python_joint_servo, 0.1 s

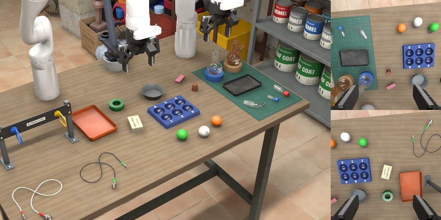R joints 5 23 -35 88 13 74 139, 444 -119 279, 0 0 -100, 0 -100 0, 85. L joints -32 25 -71 96 25 77 137, 421 216 289, 0 0 -100, 0 -100 0, 85. Camera 1599 -734 1096, -67 42 -61, 52 86 2
right.servo_j([0.083, 0.401, -0.606, 1.528, 0.234, 1.286, 2.423])
right.gripper.move(0.085)
left.servo_j([-0.559, 0.444, -1.241, 1.677, 0.429, 1.336, 2.385])
left.gripper.move(0.085)

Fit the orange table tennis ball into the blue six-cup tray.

left.servo_j([-0.421, 0.547, -1.147, 1.663, 0.518, 1.276, 2.313])
left.gripper.move(0.060)
